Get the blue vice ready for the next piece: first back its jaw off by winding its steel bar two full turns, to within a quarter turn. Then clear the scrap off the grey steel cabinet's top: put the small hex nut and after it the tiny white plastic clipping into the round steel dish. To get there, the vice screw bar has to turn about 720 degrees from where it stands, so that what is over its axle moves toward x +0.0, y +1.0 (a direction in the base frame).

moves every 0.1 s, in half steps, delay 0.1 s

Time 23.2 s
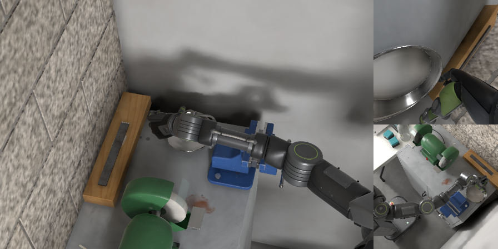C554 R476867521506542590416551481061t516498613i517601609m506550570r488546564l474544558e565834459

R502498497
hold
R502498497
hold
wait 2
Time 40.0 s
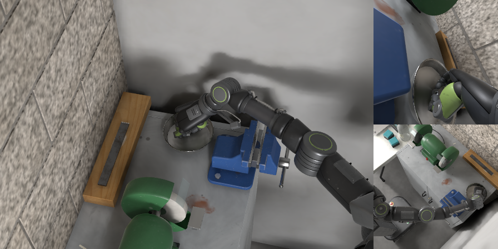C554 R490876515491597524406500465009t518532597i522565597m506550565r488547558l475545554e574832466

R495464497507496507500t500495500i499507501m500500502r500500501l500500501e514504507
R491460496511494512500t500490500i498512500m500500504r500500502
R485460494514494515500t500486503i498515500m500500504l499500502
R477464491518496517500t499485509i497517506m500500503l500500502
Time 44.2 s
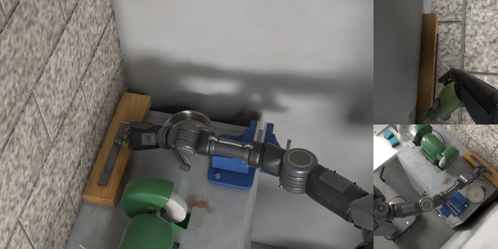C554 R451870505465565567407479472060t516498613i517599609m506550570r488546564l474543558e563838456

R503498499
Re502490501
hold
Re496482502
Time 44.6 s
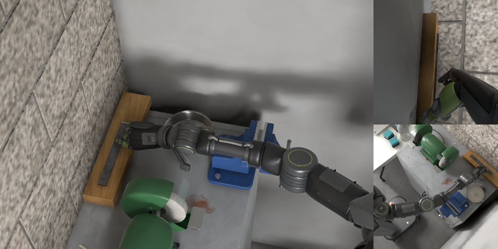C554 R452870506465565567406479472060t516498613i517599609m506550570r488546564l474543558e563836457

Re496480502
Re496474502
R502498497
Re498482499
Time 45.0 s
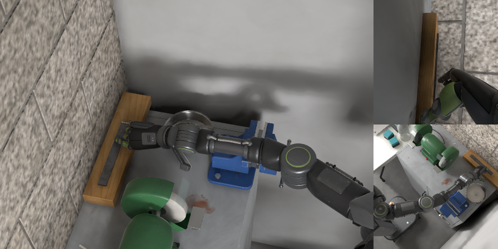C554 R452870506465565567406479472060t516498613i517599609m506550570r488546564l474543558e563832457

hold
Re494480498
R502500497
hold
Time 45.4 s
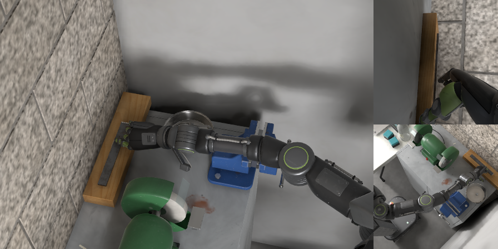C554 R451870506465565567406479472060t516498613i517599609m506550570r488546564l474543558e562830457

hold
hold
R503502499
R502506501
R503508502
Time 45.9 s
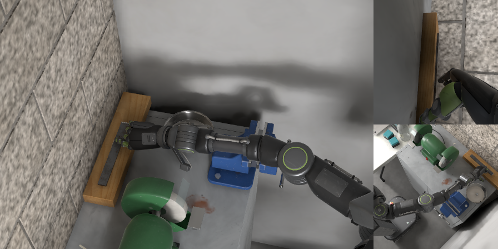C554 R452870506465565567406479472060t516498613i517599609m506550570r488546564l474543558e562830456

R502508501501500498500
R503504502
Ri501501500
R503502499
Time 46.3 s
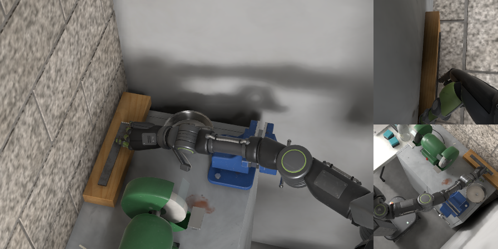C554 R452871507465565567406479471061t516498613i516600609m506550570r488546564l474543558e561831455

hold
hold
Ri502499501
R498500492
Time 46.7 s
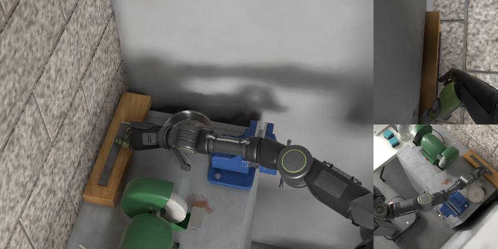C554 R452871507465565567406479472062t516498613i516601608m506550570r488546564l474543558e561831455

R497500483i502498501
R495500472
R494502467e499478502
R495502465e497480501
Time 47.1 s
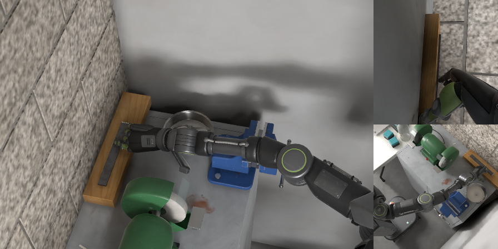C554 R451871504465565567406479472061t516498613i516600609m506550570r488546564l474543558e561829456

R496502466i503499501e502482501
R498502472e503490502
R500502483e499496502
Re503498499
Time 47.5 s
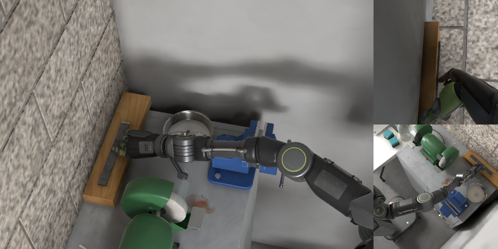C554 R450871499465565568406479472061t516498613i517600609m506550570r488546564l474543558e561826456

hold
hold
R503492492
R508482488
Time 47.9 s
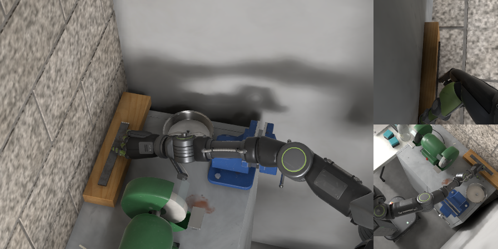C554 R450871499465565567406479472061t516498613i517600609m506550570r488546564l474543558e561826456

R516482472
R524488458i501500500
R524498451i498501499
R518506456
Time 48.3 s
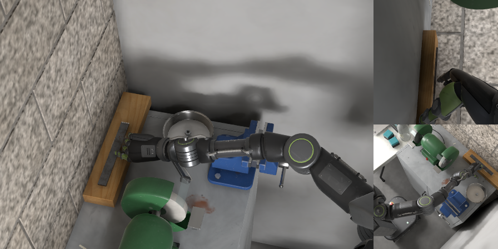C554 R453869493465565568406480472060t516498613i519598610m506550570r488546564l474543558e567823461

R508512471
R499516484
R493510495
R491504499
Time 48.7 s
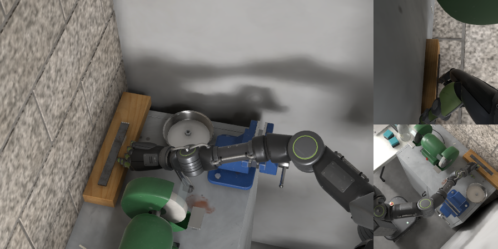C554 R453872489466565567406480472059t516498613i517597610m506550570r488546564l474543558e567824461

R489498502
R490498500
Ri500504498
R498498499i500505498
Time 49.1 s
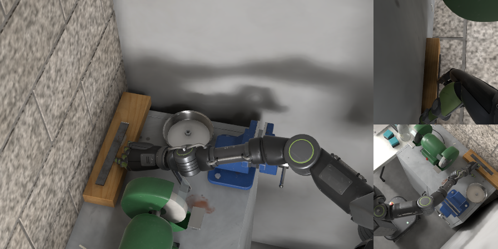C554 R452872490466565567406480472059t516498613i517597610m506550570r488546564l474543558e565824459

Ri500506498
hold
Ri500506498
Ri500503499
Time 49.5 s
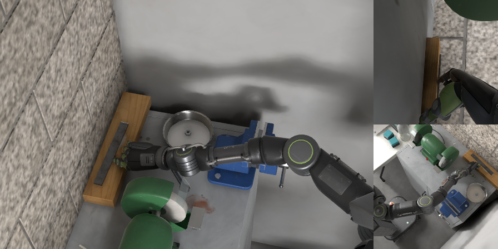C554 R451872490466565567406480472062t516498613i517601608m506550570r488546564l474543558e565824459

hold
hold
R506488499i501500500
R507482500i500499500
R503480507499506504500
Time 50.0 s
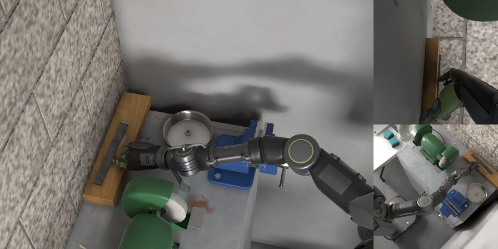C554 R452871490465565567406480472062t516498613i517602608m506550570r488546564l474543558e566824460

R493486514502510508500i499499500
R477494523502516511500
R466500528504520512500
R467502523504518512500
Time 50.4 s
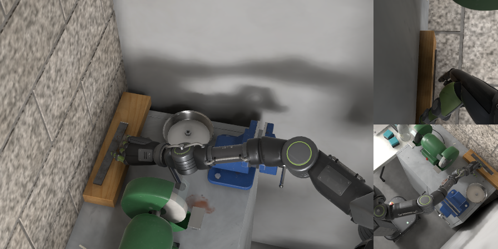C554 R449869494467563570406475479061t516498613i517601608m506550570r488546564l474543558e564825458

R477502516505514511500
R490498508503508507500
hold
hold
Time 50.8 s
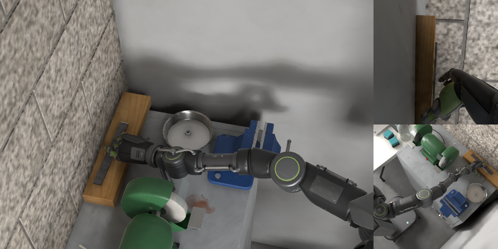C554 R445870497470560574406470486061t516498613i516601608m506550570r488546564l474543558e557830450

hold
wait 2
R501496498
Re502510504
Re505516506
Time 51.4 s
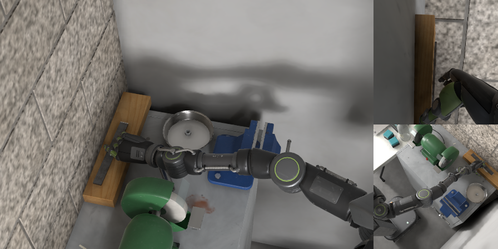C554 R445869497470560574406470486061t516498613i516601608m506550570r488546564l474543558e557831450

Re506520509
Re505518506
Re507518505
R502496497e504518505
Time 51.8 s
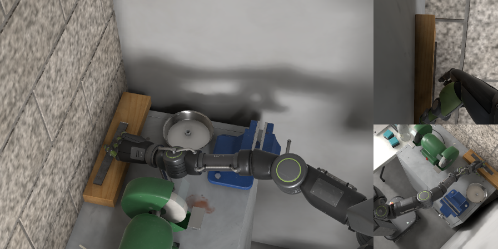C554 R445870497470560574406470486061t516498613i516601608m506550570r488546564l474543558e558835452

R502498497e503514502
Re502510501
hold
hold
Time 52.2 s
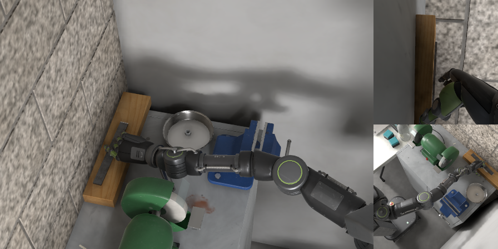C554 R445870497470560574406470486061t516498613i516601608m506550570r488546564l474543558e558837452

hold
hold
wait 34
R494502501
R487506501
